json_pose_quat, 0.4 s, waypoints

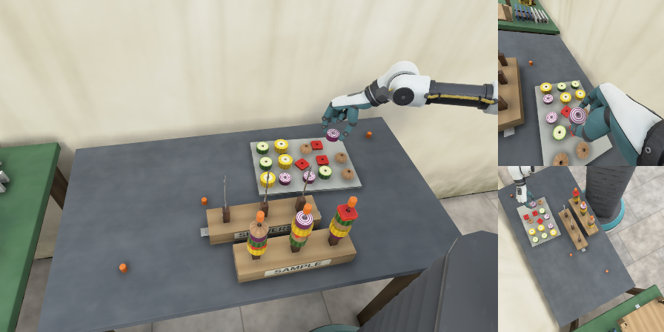R 421 -445 163, 3 34 -94, 100 -9 0, 20, tips 15 21 124, 15 68 126, 7 44 65, -10 41 58, -22 41 53. Base. Camera 327 265 791, 29 -58 -76, -87 -48 4
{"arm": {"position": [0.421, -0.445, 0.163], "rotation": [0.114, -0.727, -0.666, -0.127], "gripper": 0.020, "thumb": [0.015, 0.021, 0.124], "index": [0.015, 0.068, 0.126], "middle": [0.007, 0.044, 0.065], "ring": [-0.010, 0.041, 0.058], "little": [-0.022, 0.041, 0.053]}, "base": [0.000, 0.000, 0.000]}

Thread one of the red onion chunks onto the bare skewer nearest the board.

{"arm": {"position": [0.420, -0.357, 0.224], "rotation": [0.132, -0.650, -0.740, -0.113], "gripper": 0.005, "thumb": [0.016, 0.029, 0.123], "index": [0.015, 0.061, 0.124], "middle": [0.007, 0.044, 0.066], "ring": [-0.010, 0.042, 0.058], "little": [-0.021, 0.041, 0.053]}}
